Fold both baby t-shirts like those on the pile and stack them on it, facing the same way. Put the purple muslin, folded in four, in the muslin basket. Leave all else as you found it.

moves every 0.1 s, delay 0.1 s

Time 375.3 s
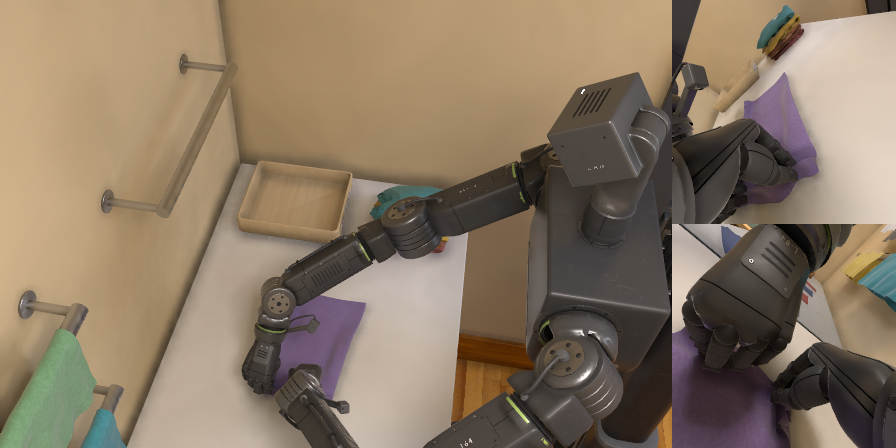C548 R471828428500600499465499406000t513532606i518544606m503541606r489538602l476540592e542756473 L494828423499600500495500400000t512470606i518458605m503459606r489461602l477460591e529757343

Rt501513495i499492497m501497498 Lt502481494i499508497m501506498
Rt501516494i499491497m501496498
Lt502482494m500506497
hold
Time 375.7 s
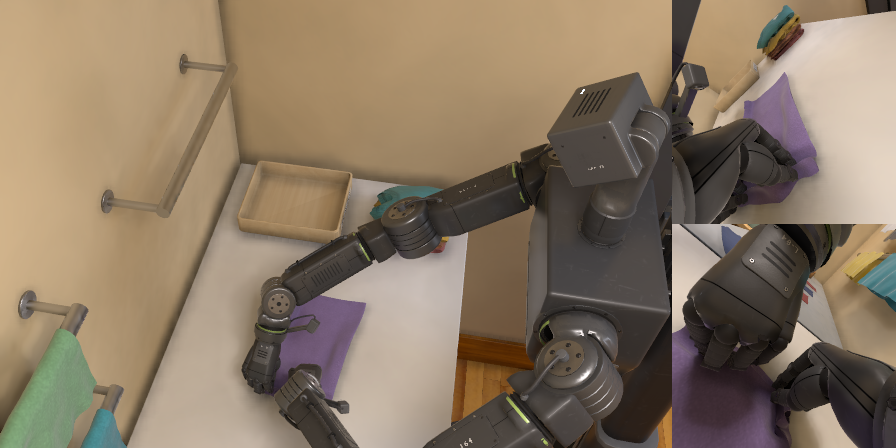C548 R471828428500600500465500406000t513532605i518543606m504541605r489538602l477539591e542756473 L494828423499600500495500400000t512469606i518458606m504459607r489461602l477460591e529757343

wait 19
Rt501519493i498490496 L501502500500499499500t502479492i499510496m501507497
Rt501520493m500495498 Lt502478492
L502502500
R503501502 Li498510496
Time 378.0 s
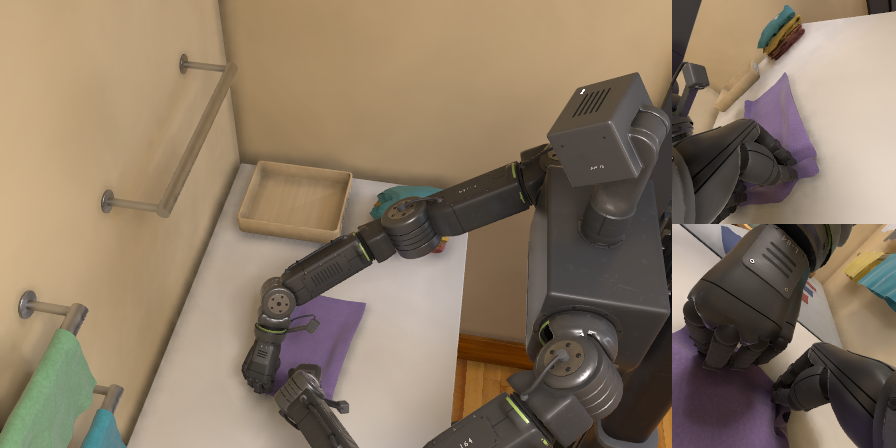C548 R471828428500600500465500406000t512533605i517543606m503541605r489538602l477539591e542756473 L494828423500600500496500400000t512469606i519458605m503459607r489461602l477460591e529757343

R503500503 L502501500t502477492
Ri500489496
R502499503 L502500500i498510496
R502498503 L502499500
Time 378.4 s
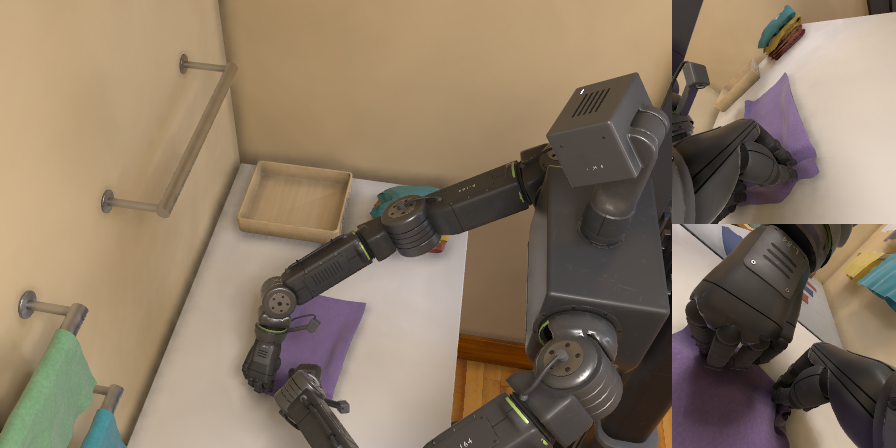C548 R472828428500600500465500406000t512533606i516543606m503541606r489538602l477539591e542756475 L494828423500600500496500400000t512469606i518458605m503459607r489461602l477460591e530757343

R503496503t502520492 L502498501500500499500
R503494503 L502497501
R503493504 L502495502
R503492504 L502493503
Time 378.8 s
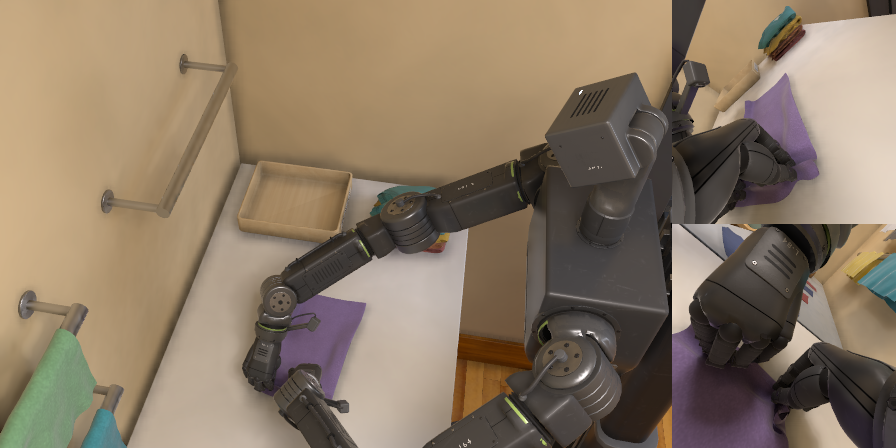C548 R472827429500600500465500406000t512533605i517543606m503541606r489538602l477539591e542756478 L494827423501600500496500400000t511469606i516458605m503459607r489461603l477460591e529757343

R503492504 L502493503m501508496
R503492503 L502493503
R503493503 L502493503
R503493503e498495508 L502493503
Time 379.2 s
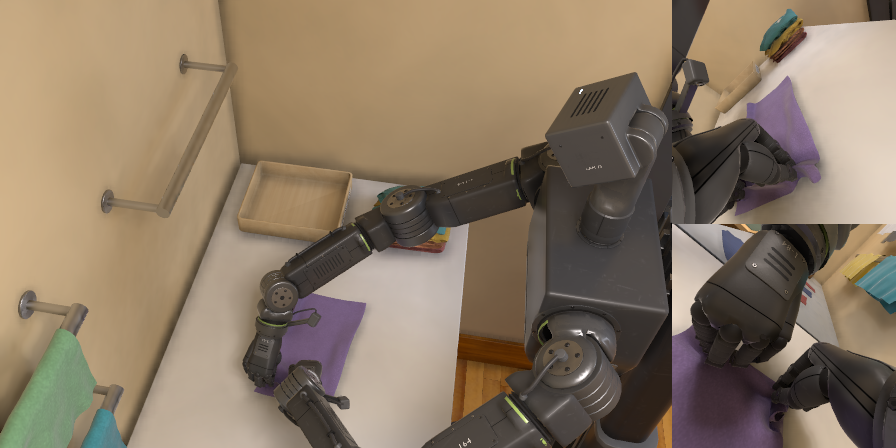C548 R472825430500600500465500406000t512533605i517543606m503541606r489538602l477539591e542756482 L495825424501600500496500400000t511469606i516458605m504459607r489462602l477460591e529756342

R503493503 L502493503
R502492503 L502493503
R502493504 L502493503
R503492503 L502493503
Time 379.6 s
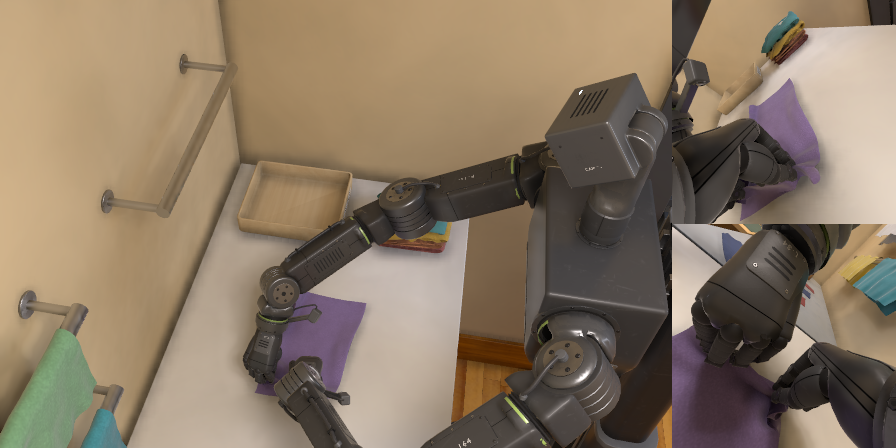C548 R472823431500600500465500406000t512533605i517543606m503541606r489538602l477539591e541754485 L495823425501600500496500400000t511469606i516458605m504459607r489462602l477460591e528755342

R503493503 L502493503
R503494503 L502494503
R502496502
hold
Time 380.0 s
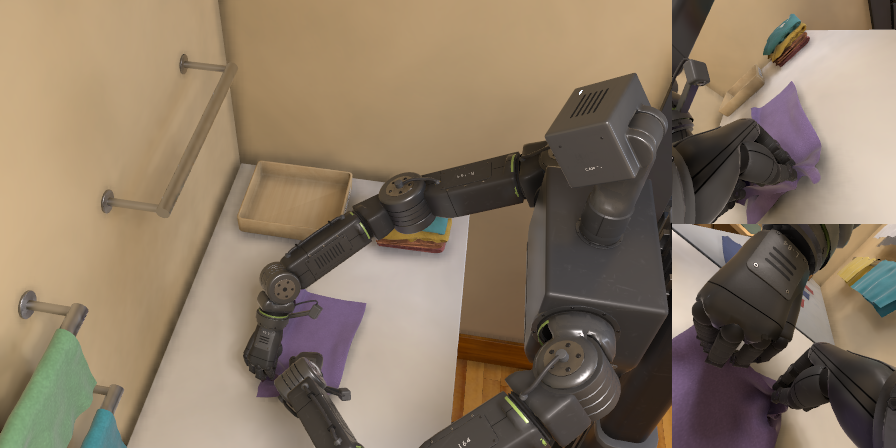C548 R473821432500600500465500406000t512533605i517543606m503541606r489538602l477539591e541753487 L495821426501600500496500400000t511469606i516458605m504459607r489462602l477460591e528754342

hold
hold
R503493503 L502494503
R504487506 L503488506e495493503
R504482510 L504482510500500501500
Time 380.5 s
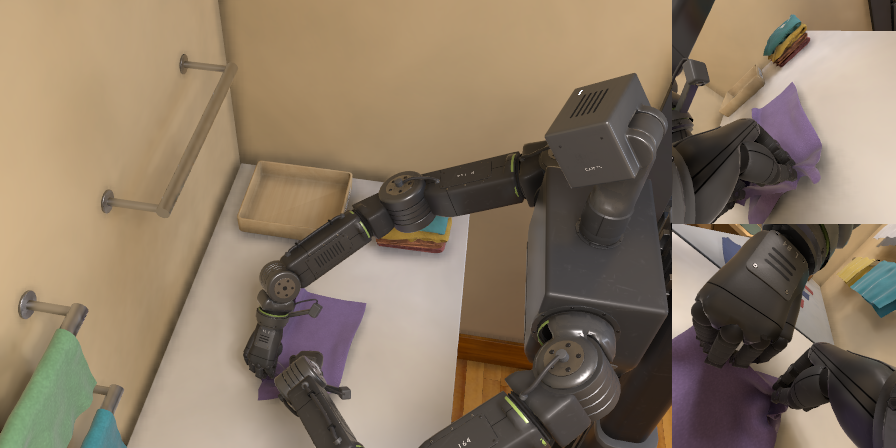C548 R473819432500600500465500406000t512533605i517543606m503541606r489538602l477539591e541753490 L495820426501600500496500400000t511469606i516458605m504459607r489462602l477460591e528753342

R505480513 L505480513
R506480516 L506479516
R507481518 L507481518
R508484520500500500500 L508483520
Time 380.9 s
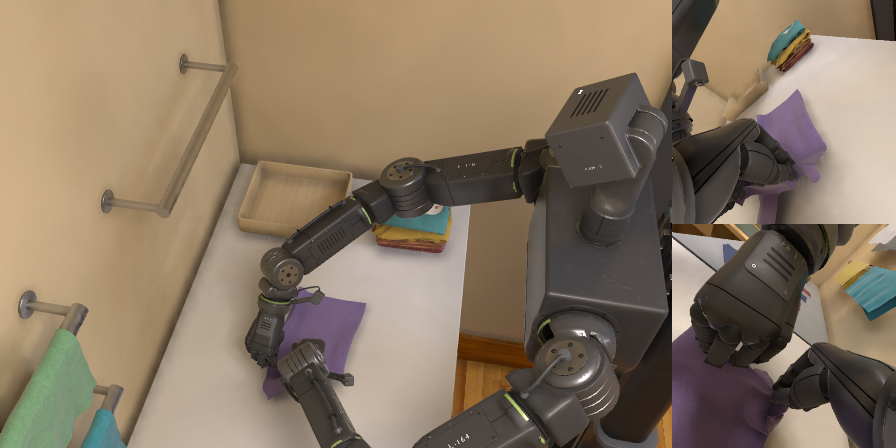C548 R474813436500600500465500406000t512533605i517543606m503541606r489538602l477539591e542750498 L496813431500600500496500400000t511469606i516458605m504459607r489462602l477460591e525750344

R508485522 L508485521500501500500
R508487523 L508487523
R509489524 L509489525
R509491524 L509491525
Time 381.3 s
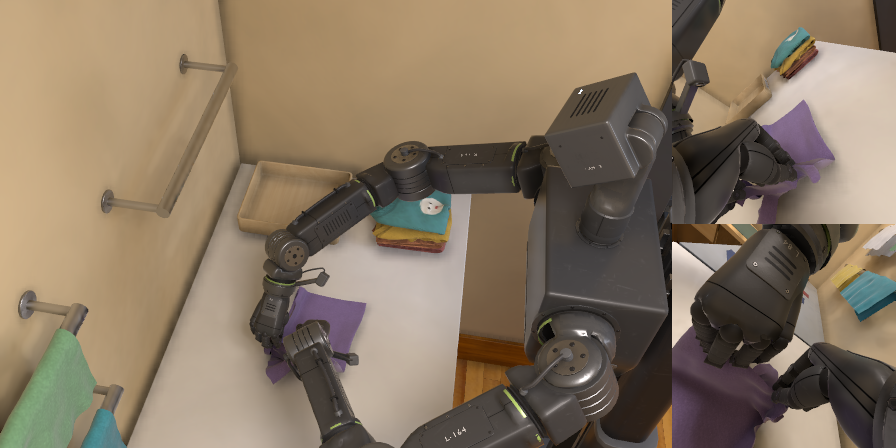C548 R476808444500600500465500406000t512533605i517543606m503541606r489538602l477539591e544748507 L499808438500600500495500400000t511469606i516458605m504459607r489462602l477460591e523750349

R509493524e507494519 L509493524
R509495522 L508495522
R508497519 L507497519
R505498513 L505498512
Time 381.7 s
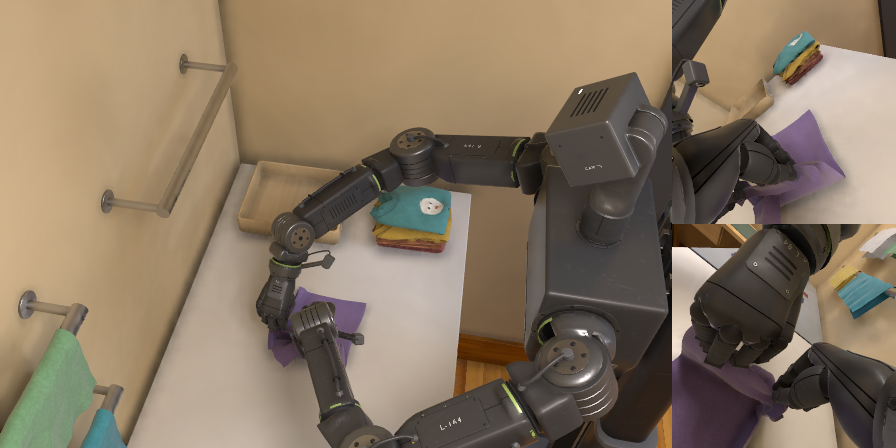C548 R479806452500600500465500407000t512533605i517543606m503541606r489538602l477539591e547746514 L501806447500600500495500400000t511469606i516458605m504459607r489462602l477460591e521750355

hold
L502499501
hold
hold
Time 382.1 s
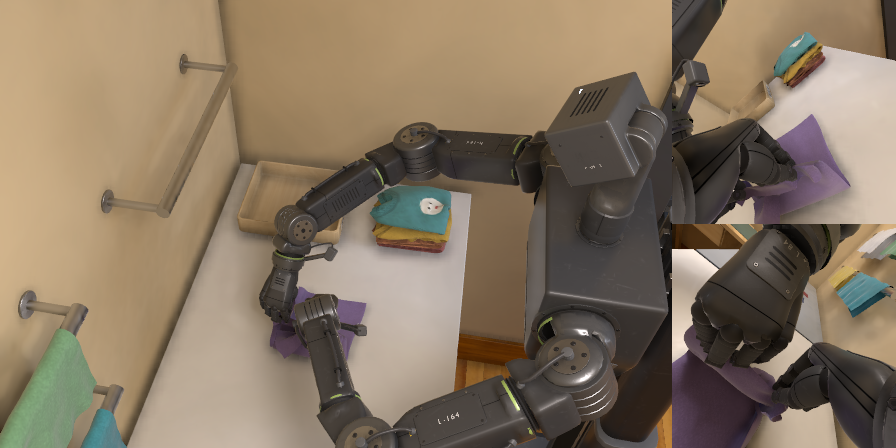C548 R480805455500600500465500406000t512533605i517543606m503541606r489538602l477539591e548746515 L502806449500600500495500400000t511469606i516458605m504459607r489462602l477460591e521750356

hold
hold
R501499499
L501500499
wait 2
L501499499
hold
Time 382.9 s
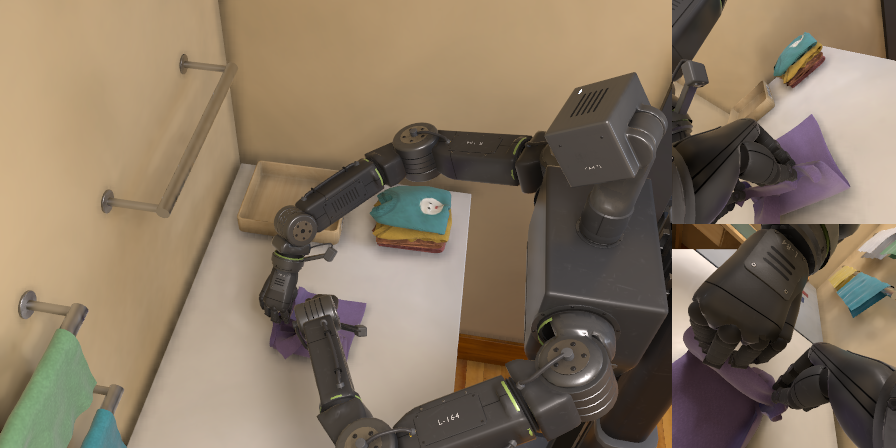C548 R480805455500600500465500406000t512533605i517543606m503541606r489538602l477539591e548746515 L502806449500600500495500400000t511469606i516458605m504459607r489462602l477460591e521750356

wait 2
R503500505 L503500505
R504501510 L504501511
R506503516 L506503516e497500515
R507504519 L507504519500499501500
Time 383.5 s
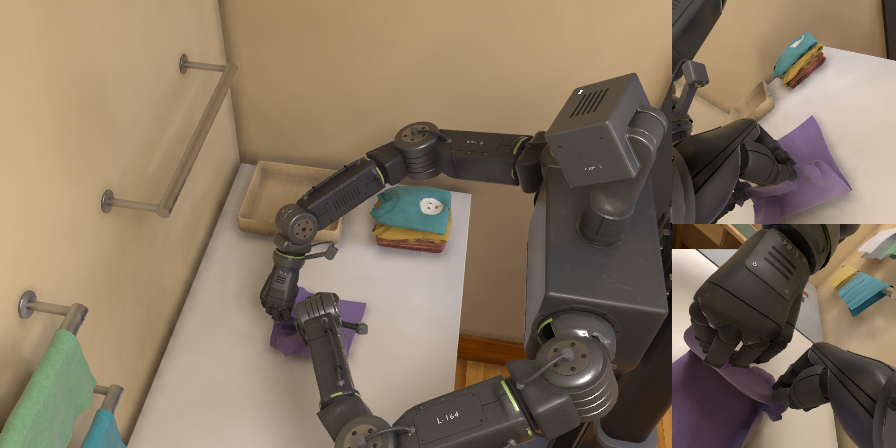C548 R480806457500600500465500406000t512533605i517543606m503541606r489538602l477539591e549746516 L503806452500600500495500400000t511469606i516458605m504459607r489462602l477460591e521750359

R508506521 L507505521
R508507521 L508506522
R508509522 L508508522
R508510522 L508509522
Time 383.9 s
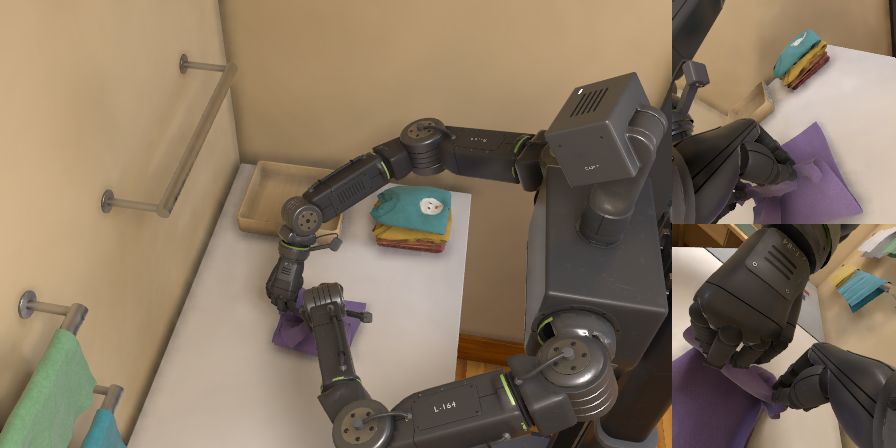C548 R483809465500600500465500406000t512533605i517543606m503541606r489538602l477539591e553747521 L505809460500600500496500400000t511469606i516458605m504459607r489462602l477460591e520752366

R508511522 L508511522
R508512522 L509512522
R508514521 L509514522
R508516520 L508515520
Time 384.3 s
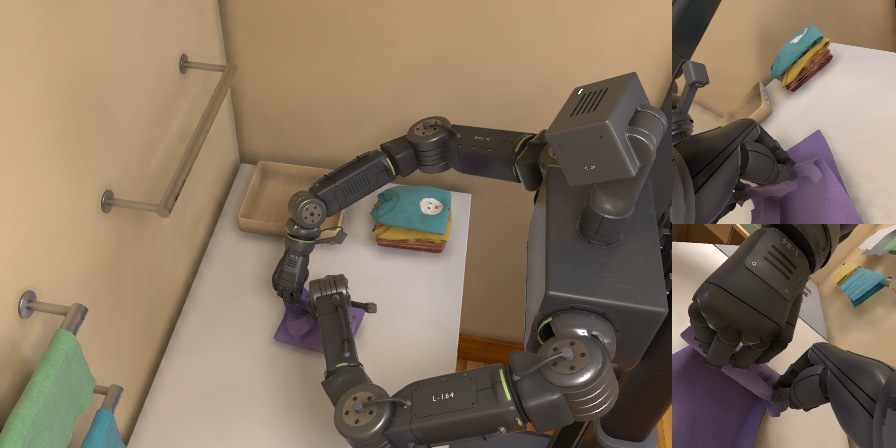C548 R485813473500600500465500406000t512533605i517543606m503541606r489538602l477539591e557750524 L508813468500600500496500400000t511469606i516458605m504459607r489462602l477460591e521755374

R508516518 L507517518
R507517515 L506517516
R506517513e504505500 L506517513
R505518510 L505517510
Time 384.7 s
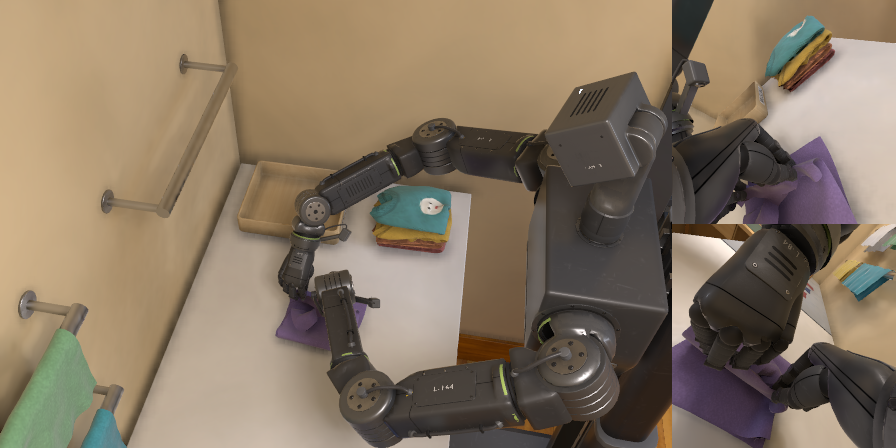C548 R487819479500600500465500406000t512533605i517543606m503541606r489538602l477539591e559752525 L509819474500600500496500400000t511469606i516458605m504459607r489462602l477460591e523758381

R504516508 L504516507
R504514505 L504514505
R503509503 L503509503
hold
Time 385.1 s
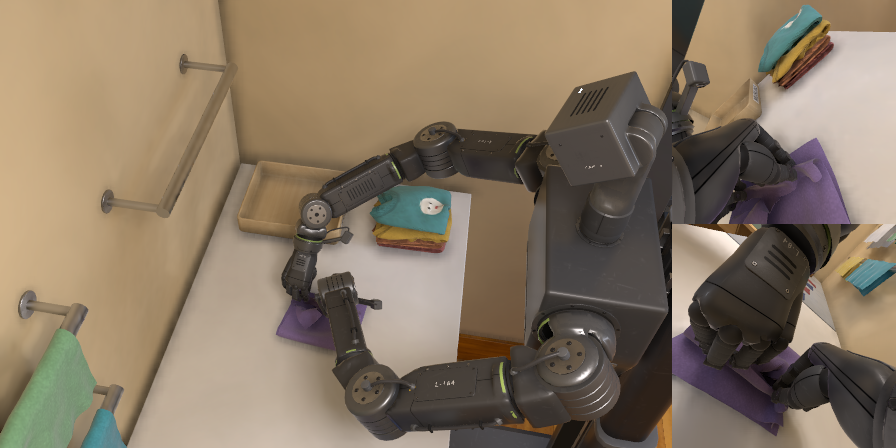C548 R488825482500600500465500406000t512533605i517543606m503541606r489538602l477539591e560754525 L510825477500600500496500400000t511469606i516458605m504459607r489462602l477460591e525761384

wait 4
R500499499
L500499498
R500499498
hold
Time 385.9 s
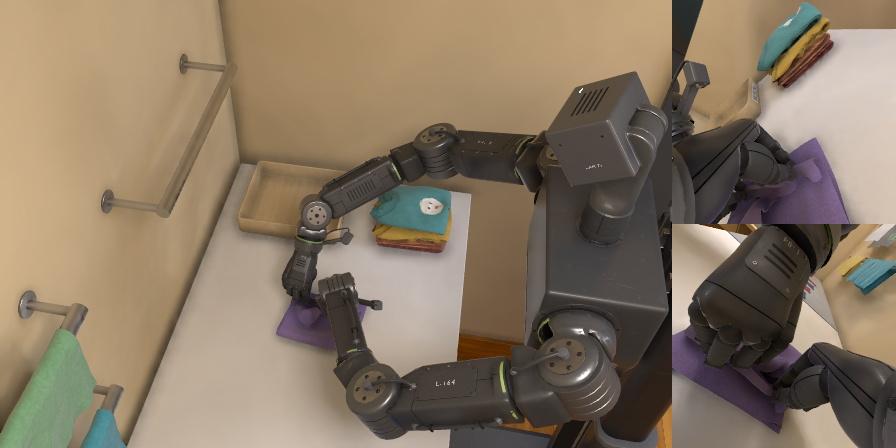C548 R488825482500600500465500406000t512533605i517543606m503541606r489538602l477539591e560754524 L510825477499600500496500400000t511469606i516458605m504459607r489462602l477460591e525761384

hold
hold
R501496497 L501497497
R501494495 L501495494
R500493494 L501494492
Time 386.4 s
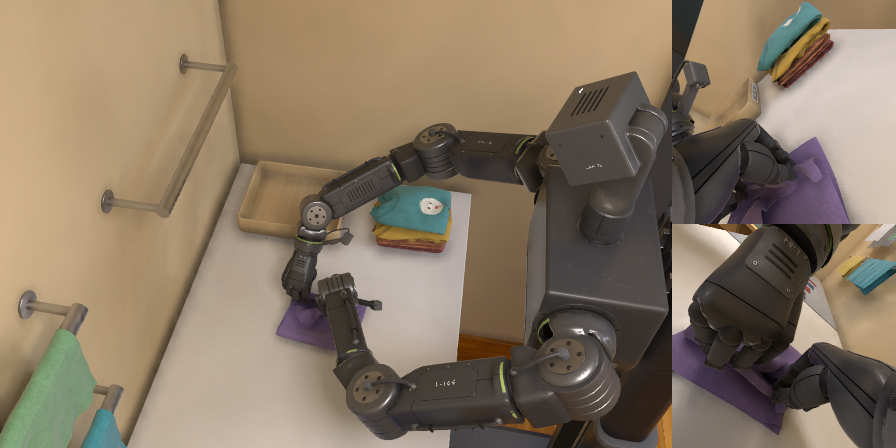C548 R488825481500600500465500406000t512533605i517543606m503541606r489538602l477539591e560754525 L510825476499600500496500400000t511469606i516458605m504459607r489462602l477460591e525760383

R500494494 L501495492500501499500
R500497494 L501498493
R500501495 L501502493
R500505495 L501505494500500500500
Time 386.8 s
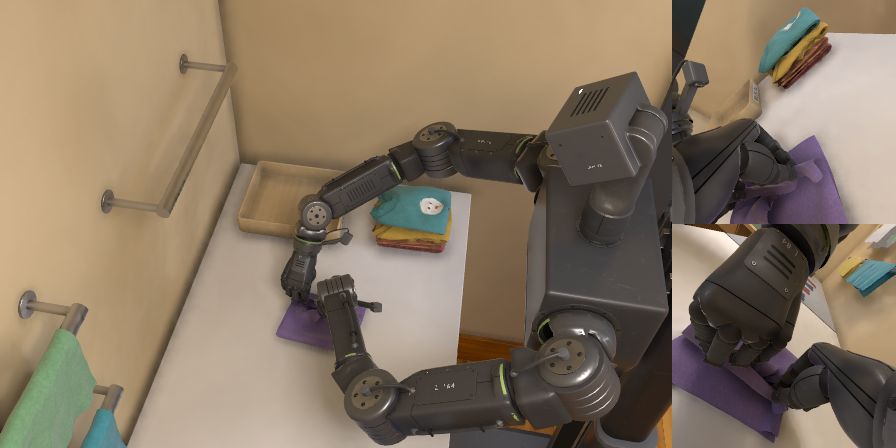C548 R488823480500600500465500406000t512533605i517543606m503541606r489538602l477539591e559754524 L510823474500600500495500400000t511469606i516458605m504459607r489462602l477460591e525760381

R500507496 L501507495
hold
hold
hold
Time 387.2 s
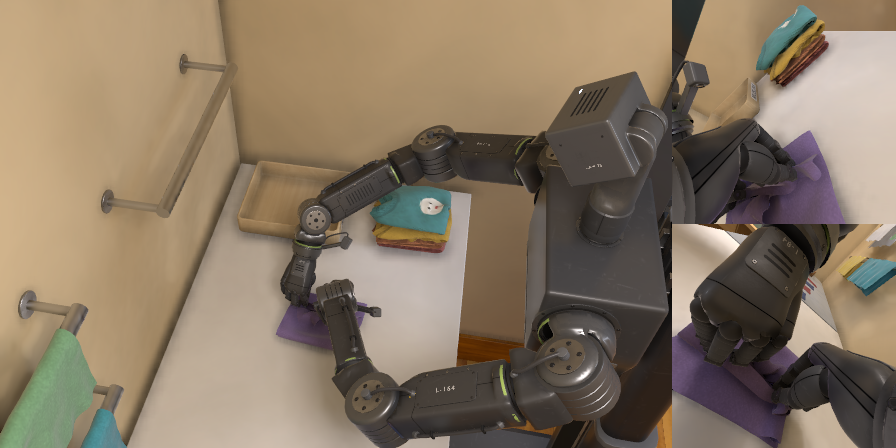C548 R487825479500600500465500406000t512533605i517543606m503541606r489538602l477539591e559755523 L510825473500600500495500400000t511469606i516458605m504459607r489462602l477460591e525761380

R501500500t502519493l500501500 L502502499t503478492m500507496
R501501500t502513495i501494498m501500498r500505500l499504501 L502502500t502485495i501505498m499502497r500496500l499496501
R501501501t501500498i501505500m500509500r500511500l499512501 L503503501t502498498i501495500m499493499r500491500l498489501
R501500502t500491499i501511501m500511500r499518501l500516500 L503502502t501507499i501489501m500487500r499485500l499485501
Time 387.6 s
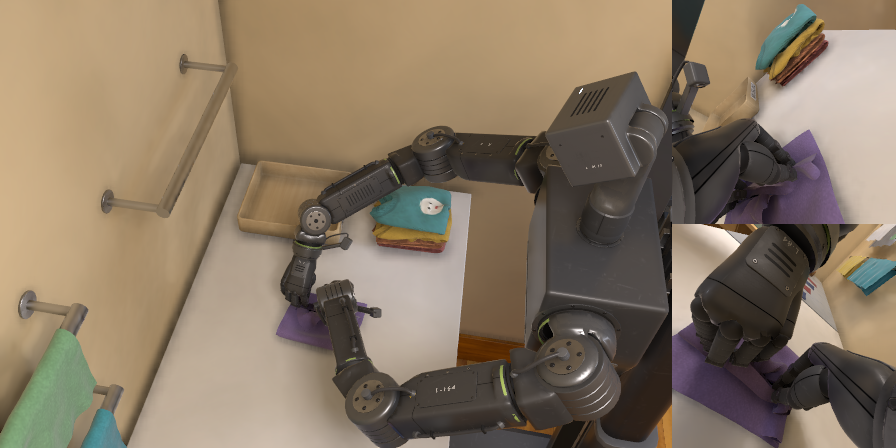C548 R487826479500600500465500406000t512533605i518543606m503543605r489543602l476544592e559755523 L510826473500600500495500400000t512469606i517458605m503457606r489458602l476455592e525761381

R502500503t500490499i500513500m500511500r500512500 L503501503t501509498i500486500m500489499r500488500l500489500
R502500504501500500500t500491500i500513500m500508500r501507499 L503501503m500492499r501490500
R503500505t500496500i500506498r501502499l501503500 L503500504t500504500i500495499r501495500l501496499
R503500506i500502499m500502500 L503500505r500498500
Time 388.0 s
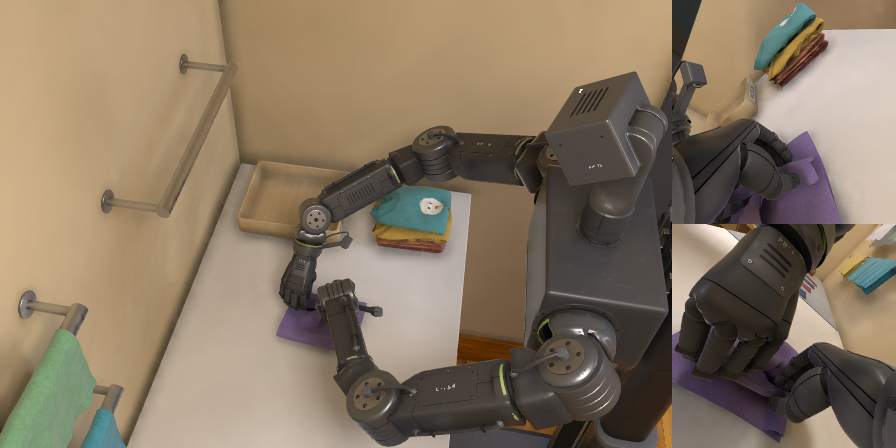C548 R488826481500600500465500406019t512523604i518556606m503555605r490555602l476557592e559755523 L511827474500600500495500400020t512477604i517445605m503445605r490444602l476444592e526762382

R503499508 L503499508e500498510
R504499511 L504499511e501498513
R505500514 L505499513e502498515
R506500516 L506500514
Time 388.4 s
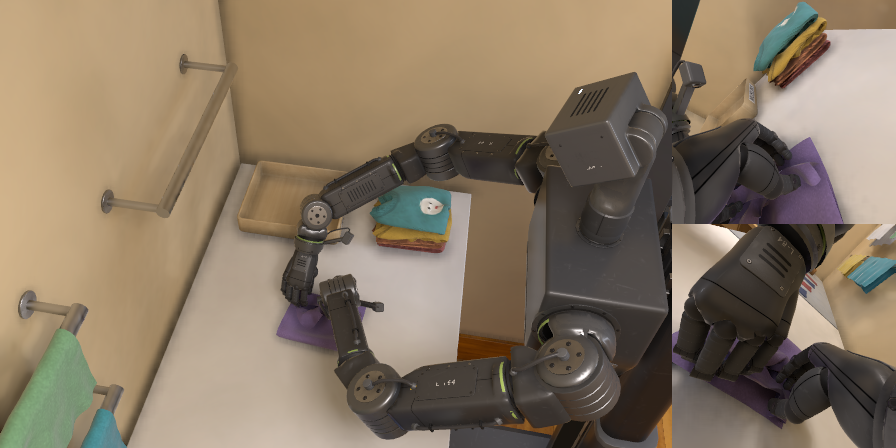C548 R489826485500600501465500406020t512523604i518556606m503555605r490555602l477558592e561755525 L512827478500600500495500400020t512477605i517445605m503444605r489444602l477442591e526761386

R506500516 L506500515
R505499515 L506500514
R504499513 L505499512
R503499511 L504498510
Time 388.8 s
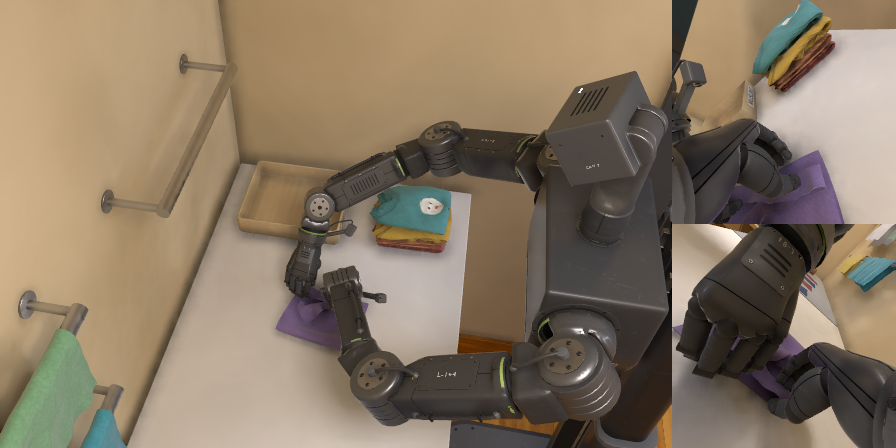C548 R490826490500600500465500406020t512523604i518556606m503555605r490555602l477558592e563755527 L514827484500600500495500400020t512477605i517445605m503444605r489444602l477442591e527761391

R502497508 L503497507
R501494505 L503495504
R500488503 L503489502
R500483501 L503484501
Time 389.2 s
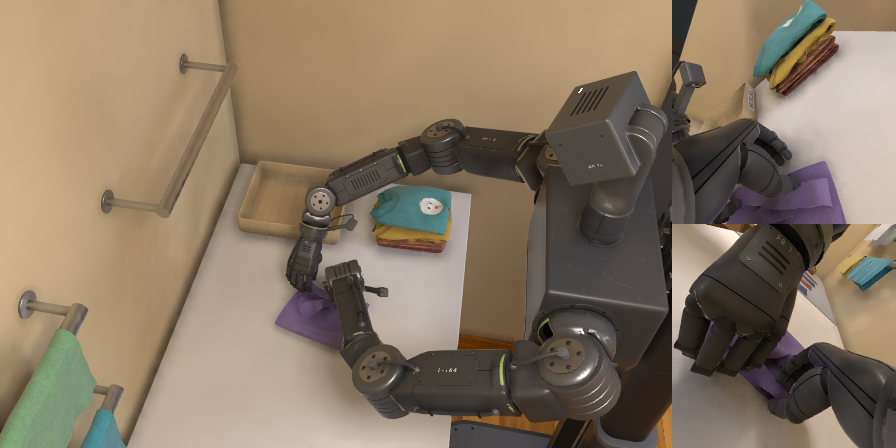C548 R490825493500600501465501406020t512523604i518556606m503555605r490555602l477558592e564754528 L514825486500600500495500400020t512477605i517445605m503444605r489444602l477442591e528761393

R500480500e499489506 L502480500500499500500
R500480500500501500500e499488506 L503479499501498500500
R499481499500504500500 L503479496501495500500
R499483498500507500500 L503480492500492500500
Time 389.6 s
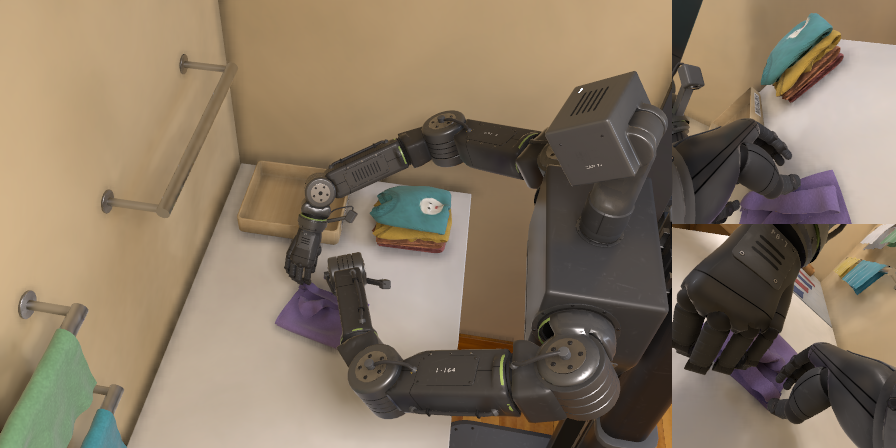C548 R490818493500600501463501407020t512523604i518556606m503555605r490555602l477558592e564750531 L515819486500600500498500400020t512477605i517445605m503444605r489444602l477442591e525758391

R499484496500509500500 L502480486500490500500
R499484494500510500500 L502480480500489500500
R498485492500510500500 L502481474500489500500
R497485491500510500500 L502481469500489500500e492494469
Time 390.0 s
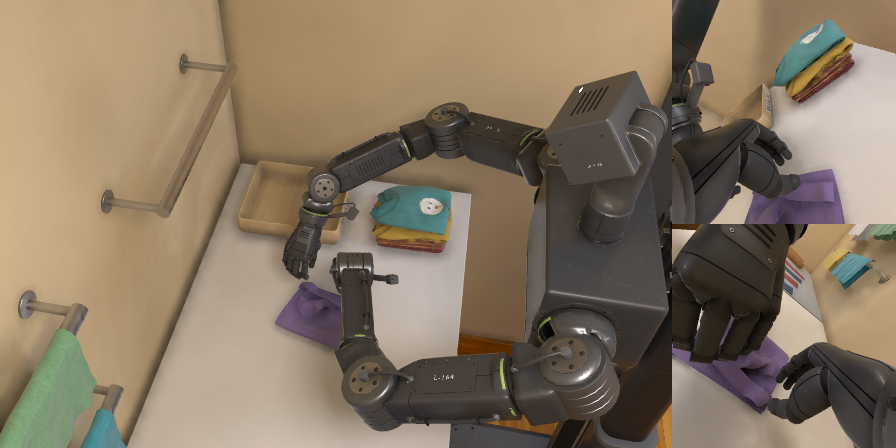C548 R489813492500600501453501412020t512523604i518556606m503555605r490555602l477558592e566747534 L516812480500600500511500401020t512477605i517445605m503444605r489444602l477442591e523756383

R497486490500510500500 L502480465500489500500
R497486489500510500500 L502480461500489499500
R497486487499510500500 L502480456500489499500
R497487487499509500500 L502481456500490499500
